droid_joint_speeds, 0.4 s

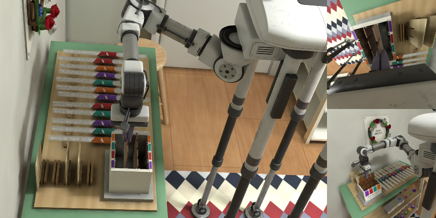R joints 27 105 -85 119 -74 87 2, 585 236 207, 0 0 -100, 100 0 0, 2. Torso joints 642. Base. Camera 688 1304 1366, -13 -71 -69, -99 6 13

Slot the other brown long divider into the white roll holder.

[-0.03, -0.13, -0.26, 0.05, -0.25, -0.17, 0.05, 1.00, 0.000, 0.000, 0.000, 0.000]
